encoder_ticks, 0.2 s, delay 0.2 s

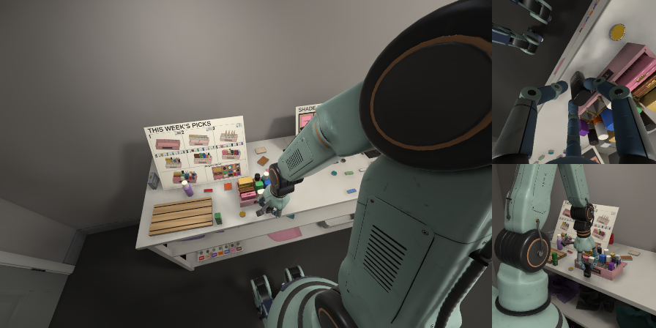R joints -3 9 140 -2 17 3, 304 19 77, 8 1 -100, 100 3 8, 32, tips 0 -20 147, 24 13 148, -23 12 148. Torso joints 249. Base. Camera 50 191 693, 62 -16 -77, -25 -97 0
2010,2153,3644,2029,2237,2083,32,0,-20,147,24,13,148,-23,12,148,249,0,0,2048

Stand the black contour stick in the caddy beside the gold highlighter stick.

2029,2045,3554,2044,2436,2069,17,0,-20,147,19,12,147,-19,13,147,249,0,0,2048
